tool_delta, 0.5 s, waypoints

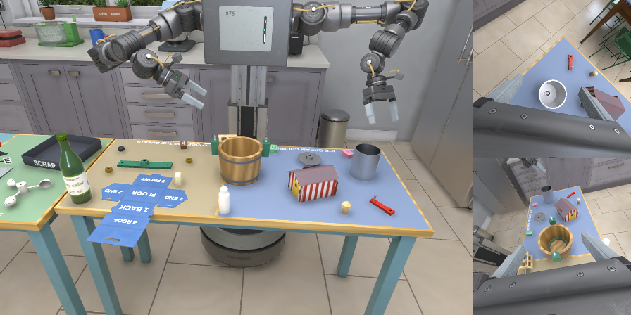R -119 377 1008, 84 55 1, 0 2 -100, 110. L 540 463 1033, 18 81 -56, -90 -10 -43, 110. Base. Camera 702, 0 52 85, 100 -1 0

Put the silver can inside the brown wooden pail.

R500500500 L435525560505494512500 B500500500
